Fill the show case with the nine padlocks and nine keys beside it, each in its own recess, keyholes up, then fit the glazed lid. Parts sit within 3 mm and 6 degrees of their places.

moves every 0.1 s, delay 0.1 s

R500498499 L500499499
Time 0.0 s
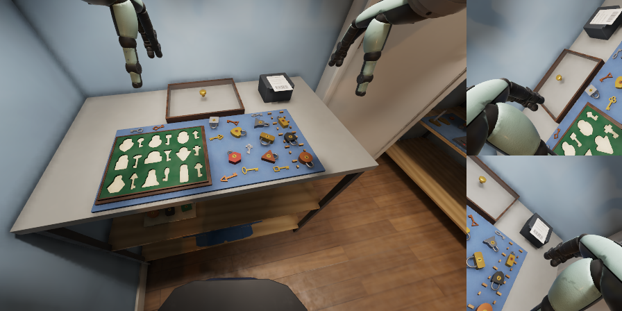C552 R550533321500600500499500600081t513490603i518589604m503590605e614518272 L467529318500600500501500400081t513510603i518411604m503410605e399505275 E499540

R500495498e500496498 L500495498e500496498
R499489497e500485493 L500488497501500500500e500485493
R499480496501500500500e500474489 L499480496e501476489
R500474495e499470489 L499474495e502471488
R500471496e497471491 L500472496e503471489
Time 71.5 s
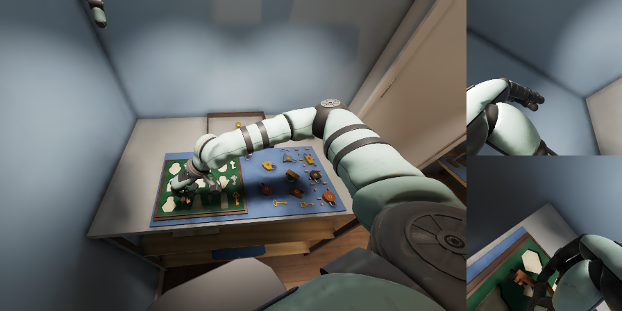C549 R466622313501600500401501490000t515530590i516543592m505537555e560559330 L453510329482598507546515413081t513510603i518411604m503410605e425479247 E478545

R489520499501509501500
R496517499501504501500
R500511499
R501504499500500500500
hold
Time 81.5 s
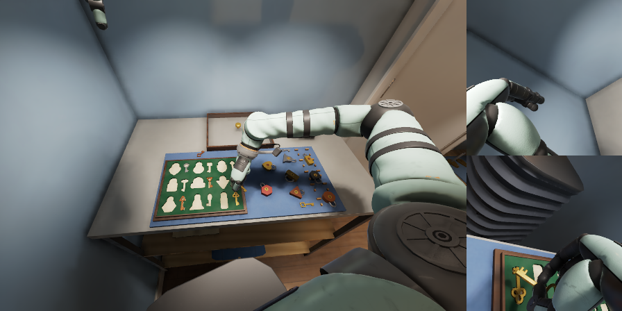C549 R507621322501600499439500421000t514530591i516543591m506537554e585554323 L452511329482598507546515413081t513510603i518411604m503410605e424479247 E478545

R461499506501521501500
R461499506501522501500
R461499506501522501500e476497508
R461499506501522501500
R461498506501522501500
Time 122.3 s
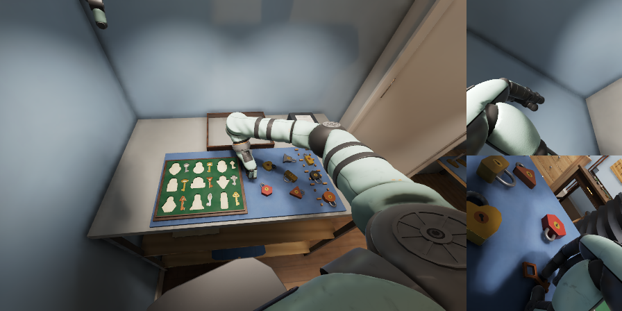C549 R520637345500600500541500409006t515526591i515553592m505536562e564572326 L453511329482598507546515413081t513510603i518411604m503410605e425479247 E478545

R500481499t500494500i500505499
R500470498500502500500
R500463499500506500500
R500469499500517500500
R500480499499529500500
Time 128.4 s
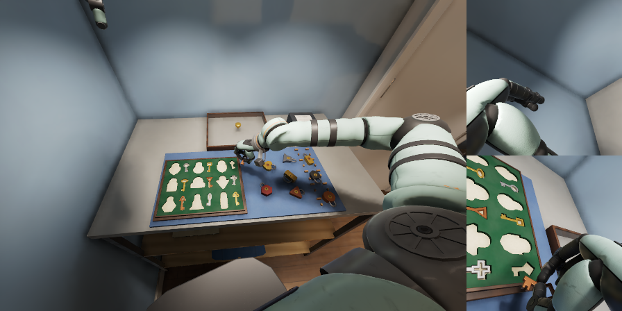C549 R513620350501600500421501561000t515530590i517543591m506537555e600556314 L452511329482598507546515413081t513510603i518411604m503410605e424479247 E478545

R486498505500472501500
R486500505500472500500
R486503505500474500500
R488508504501477500500
R491515502501483500500
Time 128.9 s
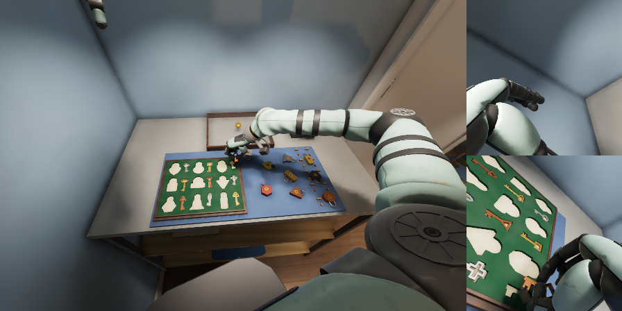C549 R506621353500600500402500519000t515530590i517543591m506537555e592557319 L452511329482598507546515413081t513510603i518411604m503410605e424479247 E478545

R494519500500490500500
R498516499500495500500
R500511499
hold
R499500498
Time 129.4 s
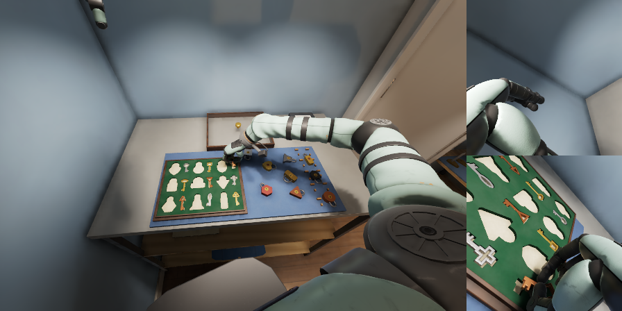C549 R504630354500600500400500500000t515530590i517543592m506537555e587565320 L453511329482598507546515413081t513510603i518411604m503410605e425479247 E478545

hold
hold
R500499499500502500500
R500500499500503500500
R500503499
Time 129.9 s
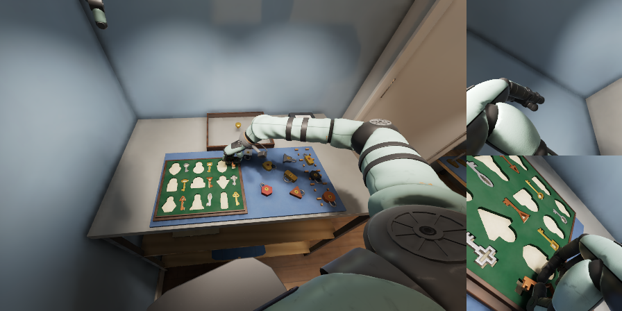C549 R504631354500600500400500502000t515530590i517543592m506537555e587565320 L452511329482598507546514413081t513510603i518411604m503410605e425479247 E478545

R500507499
R500507499
R499505499
R499502498
hold
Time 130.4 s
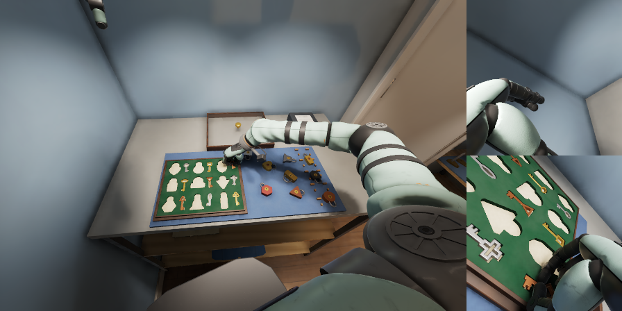C549 R504635354500600500400500503000t515530590i517543591m506537555e586567320 L452511329482598507546515413081t513510603i518411604m503410605e425479247 E478545

hold
R500498498
R500497498501498500500
Rt502504498m500501499
R499498498500498500500
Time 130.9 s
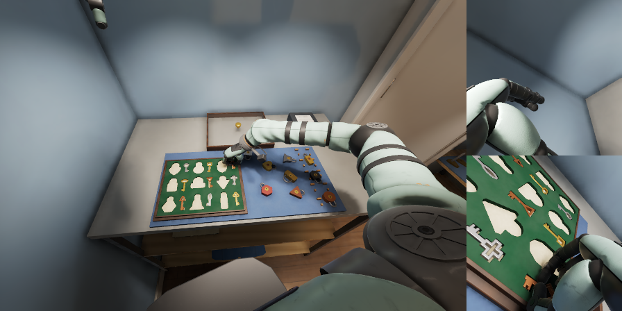C549 R504634354500600500400500502000t515530590i517543592m506537555e586567320 L453511329482598507546514413081t513510603i518411604m503410605e425479247 E478545

R499499498
hold
hold
hold
hold
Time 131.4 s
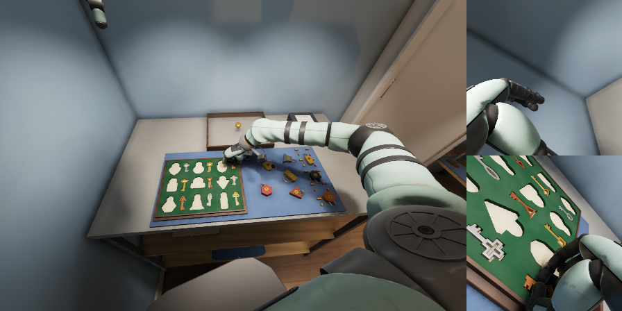C549 R504634354500600500400500500000t515530590i517543592m506538554e586567320 L452511329482598507546515413081t513510603i518411604m503410605e425479247 E478545

hold
R500499499i500497499
Rt500502499i500499499
Rt500499500i500501500
hold
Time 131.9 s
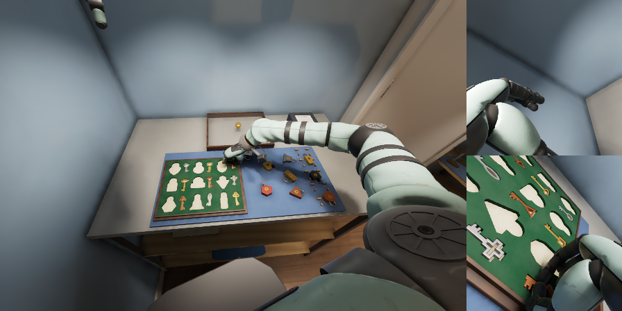C549 R504634354500600500400500500000t515530590i516543592m506538554e586567320 L452511329482598507546515413081t513510603i518411604m503410605e425479247 E478545

Rt500498500i500502500
Rt500497500i500503501
Rt500494500i500506501
Ri499510500m500499504
R499499498t499498500i498510500m500500505
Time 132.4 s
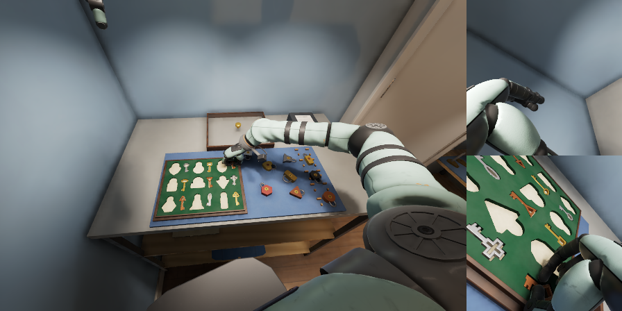C549 R504635354500600500400500500004t515525590i517547591m506537554e586568320 L452511329482598507546515413081t513510603i518411604m503410605e424479247 E478545

Rt500501500i498508500m500500505
Rt499500500i498504500m500500505
Rt500501500i500497500
Rt500503499i501494499m500500499
hold
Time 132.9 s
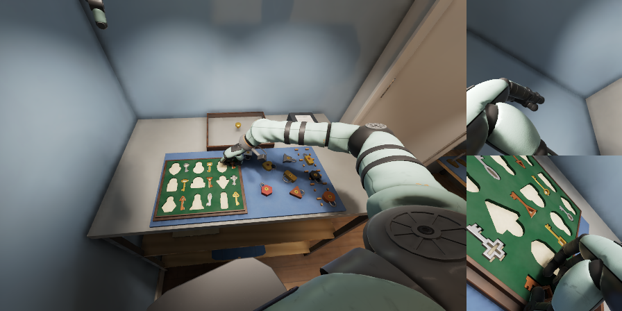C549 R504635354500600500400500500008t515525590i515554591m506537561e586568320 L452511329482598507546515413081t513510603i518411604m503410605e425479247 E478545

Rm500500497
Ri500498500m500500497
R499492499t500499501i499503502m500500504
R499484499
R500476499m500500502
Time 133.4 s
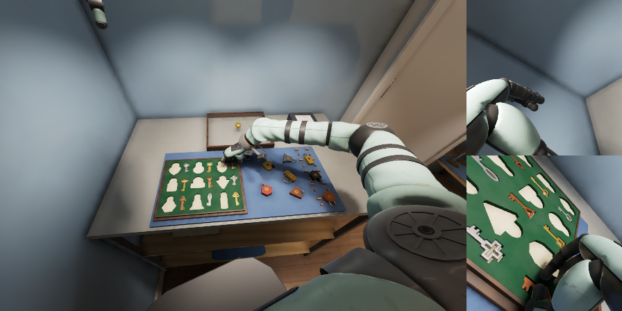C549 R504633354500600500400500500004t515527590i515551591m506537560e586567320 L453511329482598507546515413081t513510603i518411604m503410605e425479247 E478545

R500470499m499500501
R499472498e503483502
R499479498m500500501
R499488499
R500495499
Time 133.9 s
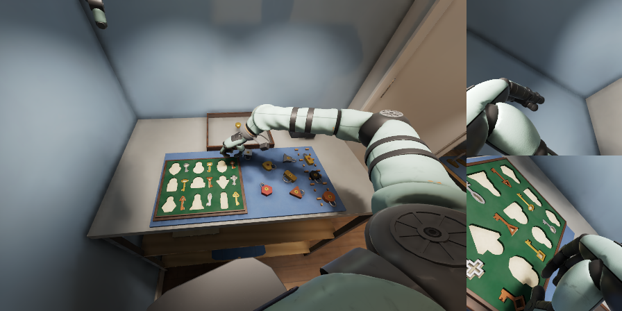C549 R504621354500600500400500500006t515526590i515553592m505537562e588559321 L452511329482598507546515413081t513510603i518411604m503410605e425479247 E478545

hold
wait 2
Rt500498502i500501501m500500502
Rt500491509i499512510m499500512
Rt500477514i500525514m498518534
Rt499470511i505529510m499542539
